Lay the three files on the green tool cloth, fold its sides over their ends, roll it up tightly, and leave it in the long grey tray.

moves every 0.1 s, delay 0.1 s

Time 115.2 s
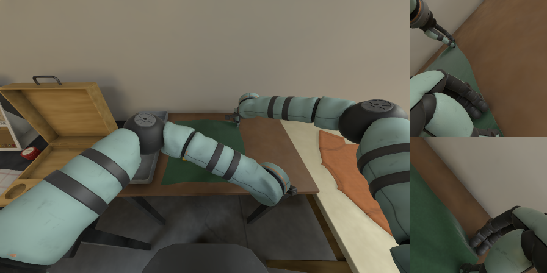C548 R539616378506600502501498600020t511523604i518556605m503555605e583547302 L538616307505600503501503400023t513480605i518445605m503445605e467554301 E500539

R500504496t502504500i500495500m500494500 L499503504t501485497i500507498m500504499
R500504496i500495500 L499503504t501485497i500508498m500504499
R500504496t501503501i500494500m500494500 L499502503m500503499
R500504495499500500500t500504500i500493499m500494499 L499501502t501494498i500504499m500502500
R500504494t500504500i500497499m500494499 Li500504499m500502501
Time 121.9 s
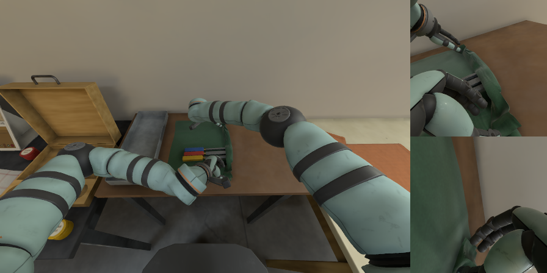C549 R516613376558581501501499600030t512518604i518560605m503561605e542551303 L514609308549587503502502400030t513482605i518440605m503439605e420572298 E500539

R494479498500499515500 L484481500499500517500e506465512
R497478493500499516500e525479505 L474484501500501516500
R499480486500500516500e530476502 L463488502499501515500
R501482474500500514500 L455491502499501515500
R504486460499500512500 L451493502499501514500
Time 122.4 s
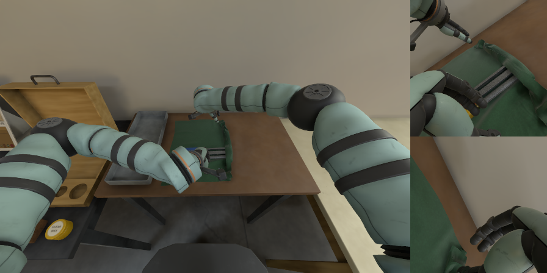C549 R513603369533594502500498600030t512518604i518560605m503561605e557538304 L496602309521598501500501400030t513482605i518440605m503439605e414555299 E500539

R506488452499501511500 L451494504499500514500
R507490449499501510500 L453495507499500513500
R506493447499500509500 L456496514499501510500
R503497447498500509500 L461497524500500507500
R501499448498500509500 L465498533500500504500
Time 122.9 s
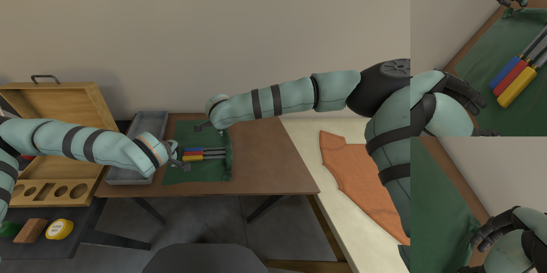C549 R515599342514599502500498600030t512518604i518560605m503561605e576528300 L470601316501600500499500400030t513482605i518440605m503439605e395548290 E500539

R499500448499500509500 L469499539
R493502451499501508500 L475500542
R483503457498501506500e488496503 L483502544501499501500
R472504463499500503500e469494507 L492505546501498502500
R462504470499500501500e457497509 L501507548502498502500
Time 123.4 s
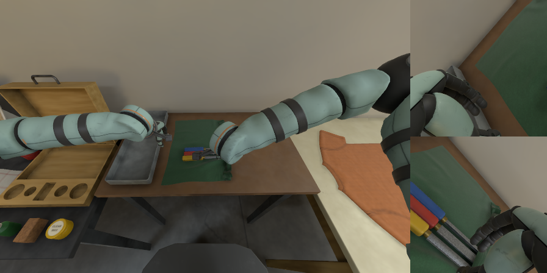C549 R509600319501600501501499600030t512518604i518560605m503561605e578525299 L458602338499600499500499400030t513482605i518440605m503439605e389549285 E500539

R456504475499500501500 L507508549502498501500
R454505479500501501500 L509509549502497501500
R453506483501501501500 L510508548502497502500
R452508487501502502500 L510508545502498502500
R453508490501503503500 L509506537502498502500
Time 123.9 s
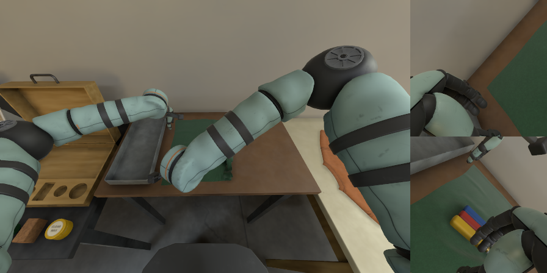C549 R484604307500600501503499600030t512518604i518560605m503561605e549525301 L461607365496600500505500400030t513482605i518440605m503439605e403555294 E500539

R455508493501503503500 L507504526
R462507495502502503500 L505502514
R473504496501502503500 L503500504
R485501497
hold
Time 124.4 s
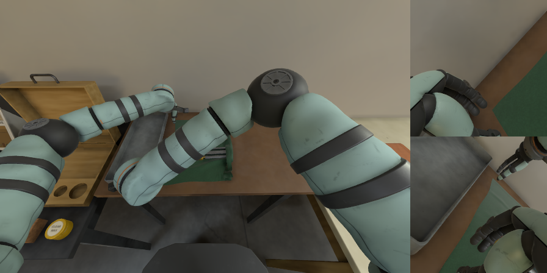C549 R463608304496600503508498600030t512518604i518560605m503561605e528531297 L463609376495600501506501400030t513482605i518440605m503439605e414558299 E500539

R501499500
L502498499
hold
hold
L501498499
L502497500
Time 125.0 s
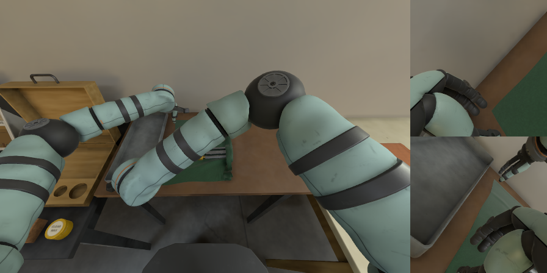C549 R462609305495600503508498600030t512518604i518560605m503561605e527531297 L463609376495600501506501400030t513482605i518440605m503439605e414558299 E500539

hold
L502498499
hold
hold
R500504499501500500500 L501504499500498500500
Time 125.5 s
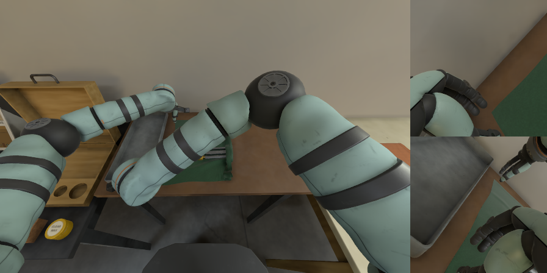C549 R462609305495600503508498600030t512518604i518560605m503561605e527531297 L464609376495600501506501400030t513482605i518440605m503439605e414557299 E500539

R500510500 L502509499500497500500
R501513500501499501500 L502513499500497500500
R501514500 L502514499
R501511500 L502510499501499500500
R501506499t500503500i500498500m500498500 L501506498t500496500i500503500m500503500
